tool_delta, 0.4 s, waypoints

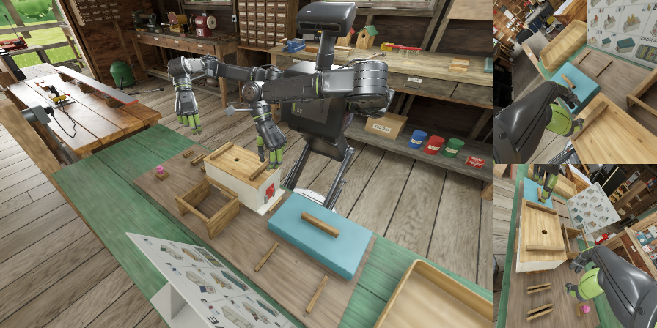R -210 425 742, 1 100 0, 24 -1 -97, 29, tips 15 25 125, 24 69 126, 6 68 126, -10 41 66, -22 39 59. L 45 460 567, -8 100 2, -57 -6 82, 28, tips 15 -27 124, 24 -69 125, 6 -70 126, -10 -40 64, -21 -40 59. Base. Camera 646, -3 63 77, 100 4 0

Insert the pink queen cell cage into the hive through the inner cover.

R408495557500499524499t500500500i499500500m500500500r499500499l500500499 L493475465501495571498t500500500i500502500m500503499r500500502l500500500 B500500500
